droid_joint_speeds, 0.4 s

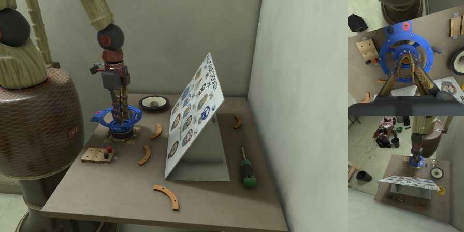R joints -5 -2 47 114 0 22 4, 396 32 81, -1 0 -100, -1 100 0, 21. Torso joints 244. Camera 828 -681 539, -26 83 -49, 95 30 -1

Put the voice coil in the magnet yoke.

[0.00, 0.04, 0.04, -0.02, 0.00, -0.06, 0.00, 0.85, 0.000]
